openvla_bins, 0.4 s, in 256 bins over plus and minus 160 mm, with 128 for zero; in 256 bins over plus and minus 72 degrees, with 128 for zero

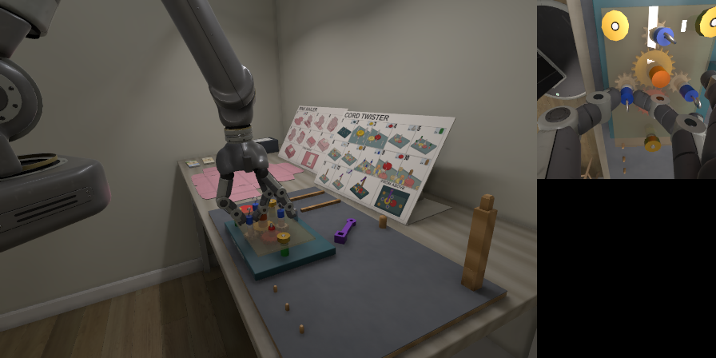R -47 82 643, 9 94 32, 95 -18 26, 12, tips 0 -18 176, 30 96 176, 0 17 178, -30 95 176. Base. Camera 374, -8 -95 -32

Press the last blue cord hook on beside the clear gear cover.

128 130 129 128 128 128 0 128 128 128 128 128 128 128 128 128 128 128 128 128 128 128
